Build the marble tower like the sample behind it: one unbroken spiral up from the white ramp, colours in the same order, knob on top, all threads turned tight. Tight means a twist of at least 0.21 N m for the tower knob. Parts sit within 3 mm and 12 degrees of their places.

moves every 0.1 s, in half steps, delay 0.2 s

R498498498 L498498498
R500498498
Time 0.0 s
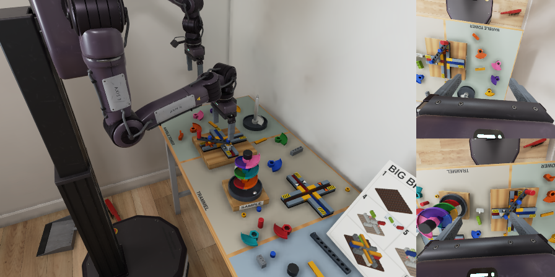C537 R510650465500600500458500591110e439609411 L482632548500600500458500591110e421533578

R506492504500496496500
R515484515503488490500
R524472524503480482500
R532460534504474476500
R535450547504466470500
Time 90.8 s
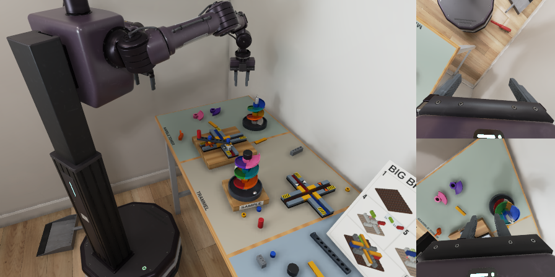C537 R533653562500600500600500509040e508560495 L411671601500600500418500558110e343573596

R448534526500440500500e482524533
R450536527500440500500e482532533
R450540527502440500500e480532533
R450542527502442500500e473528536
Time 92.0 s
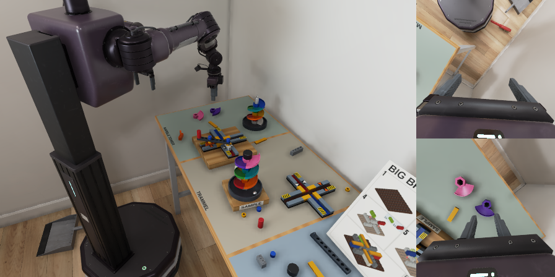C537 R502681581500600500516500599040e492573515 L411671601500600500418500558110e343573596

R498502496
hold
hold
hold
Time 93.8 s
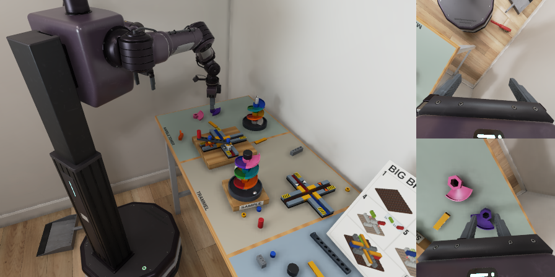C537 R502694582500600500511500599040e487584518 L411671601500600500418500558110e343573596

hold
R498500496
R498498496500500500484
hold
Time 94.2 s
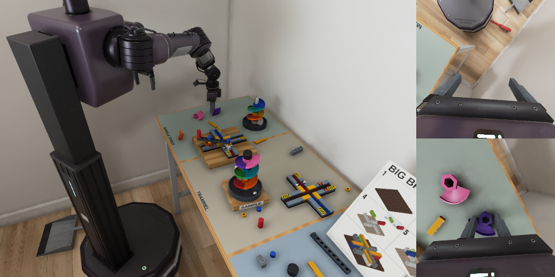C537 R502698582500600500511500599040e486586518 L411671601500600500418500558110e343573596

hold
hold
hold
hold
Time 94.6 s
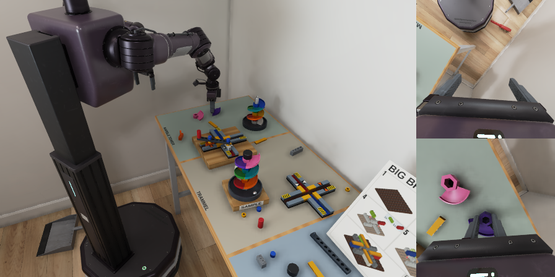C537 R501698582500600500511500599028e486586519 L411671601500600500418500558110e343573596

R500498496502500500495
hold
hold
R500482496498500500500
R500464496
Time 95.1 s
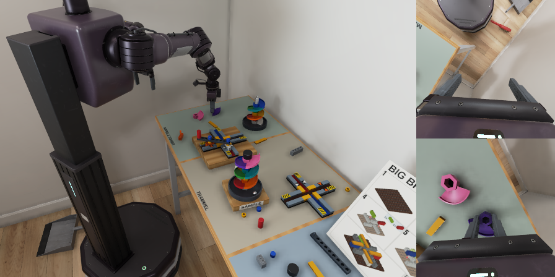C537 R502698582500600501511499599028e486586518 L411671601500600500418500558110e343573596

R500440496
R503426492500504502500
R511426489500520502500
R519438483500536500500
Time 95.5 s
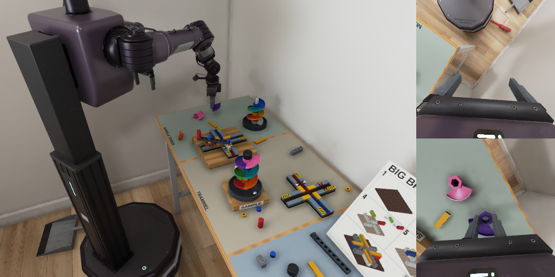C537 R502686582500600500512500599028e490577517 L411671601500600500418500558110e343573596

R527448480500550500500
R534454476498560500500
R536460474498564500500
R536464474500566500500
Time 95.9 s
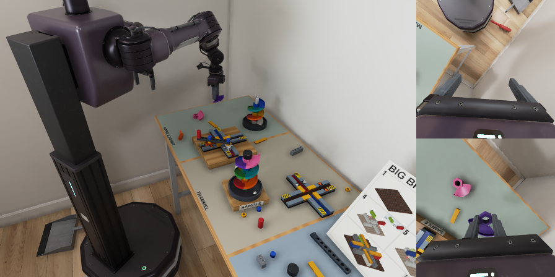C537 R508674578500600500547500588028e497570511 L411671601500600500418500558110e343573596

R536466472500566500500
R538468473500566500500
R536470474500566500500
R536474474500566500500
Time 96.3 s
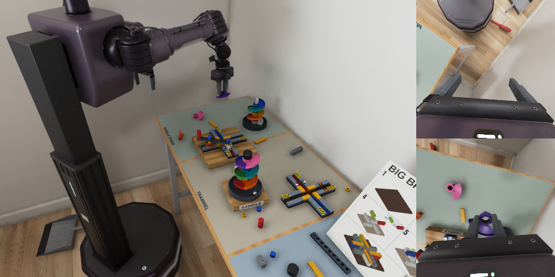C537 R516667573500600500584500554028e503568505 L411671601500600500418500558110e343573596

R536474474500566500500
R538476475498568500500
R538476475498568500500
R536478474500566498500
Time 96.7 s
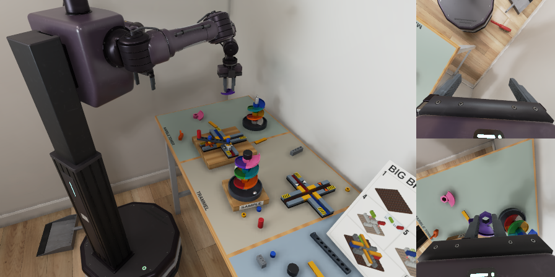C537 R525661568499600500600501505028e507568499 L411671601500600500418500558110e343573596

R536478474500566498500e507492488
R534480474500568500500e502488494
R536480474500568500500e500490498
R536480474500568500500
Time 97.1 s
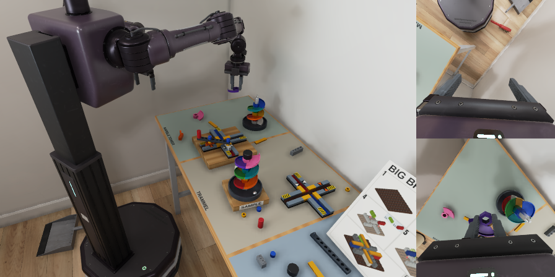C537 R533657563500600500589500455028e509567495 L411671601500600500418500558110e343573596

R536482474500568500500e500498500
R538486475498568500500e498498504
R536486474500568498500e498500504
R534488474500568498500e498500504
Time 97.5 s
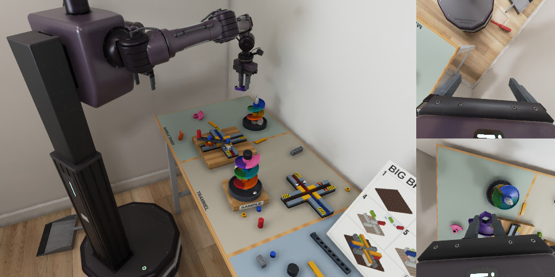C537 R541653558499600499555500416028e510565493 L411671601500600500418500558110e343573596

R536490474500568500500e498504506
R536492474500568500500
R534500474500564500500
R530506476500558498500e493514512
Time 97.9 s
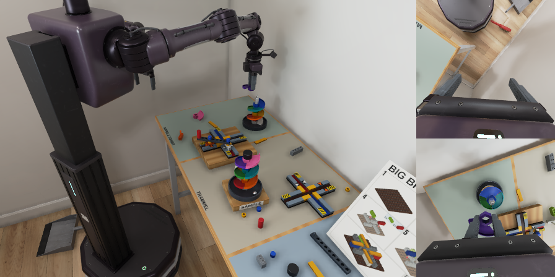C537 R550651553499600500505500400028e511565491 L411671601500600500418500558110e343573596

R519512483500542498500e491510513
R509514491500524500500e493514518 Le506500498
R500508494
R496502496500502500500
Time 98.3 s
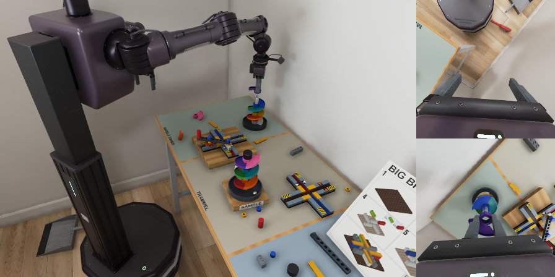C537 R555654550500600500473499404028e511567492 L411671601500600500418500558110e343573596

hold
hold
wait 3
R492498497
hold
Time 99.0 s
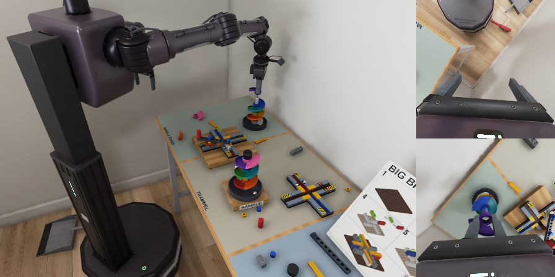C537 R555654550500600499472499404028e511567492 L411671601500600500418500558110e343573596

hold
R494508498
R494520500502498498500
R496528500
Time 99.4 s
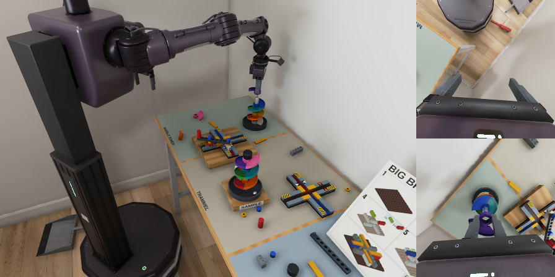C537 R555655550500600499472499404028e511568492 L411671601500600500418500558110e343573596

R496530496
R496532496
R496532498
R494530498
